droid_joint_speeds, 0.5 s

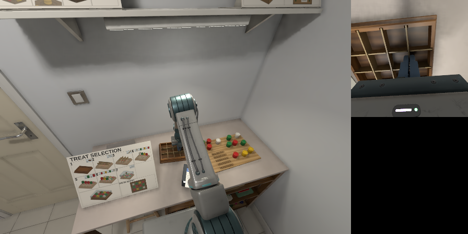R joints -2 58 -9 95 17 28 -13, 593 -45 38, 0 0 -100, -10 -99 0, 1. Torso joints 594. Base. Head -14 40. Camera 6 129 856, 74 -19 -64, -24 -97 0

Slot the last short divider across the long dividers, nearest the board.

[0.00, 0.03, 0.00, -0.02, 0.00, -0.01, 0.00, 1.00, 0.000, 0.000, 0.000, 0.000, 0.00, 0.00]
